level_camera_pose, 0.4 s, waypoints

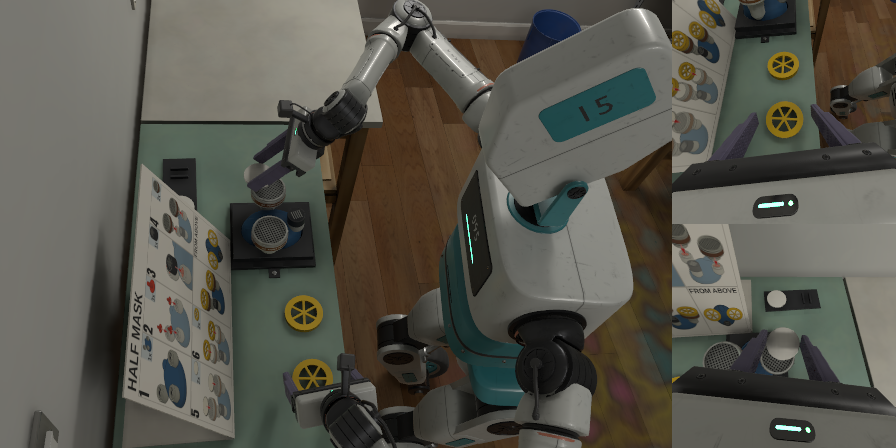R -34 979 795, -58 81 7, 10 -2 100, 62. L 104 1080 404, -15 78 61, 97 0 24, 98. Camera 1975, 11 82 57, 99 -13 0
R491745449442581507510498600062 L526770351485578561597500524098

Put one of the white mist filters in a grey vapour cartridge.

R497746447443582501502500600060
